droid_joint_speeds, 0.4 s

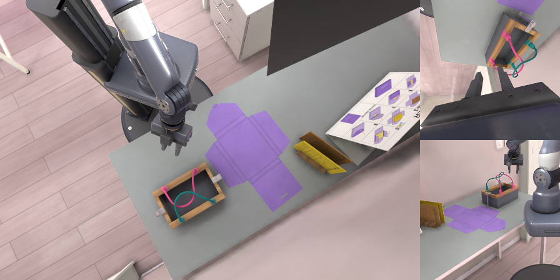R joints 41 -2 126 -33 39 74, 230 -251 256, 2 -48 -88, 100 -3 4, 36. Torso joints 496. Camera 396 -321 1142, -7 16 -99, 94 35 -1

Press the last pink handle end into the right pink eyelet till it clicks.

done
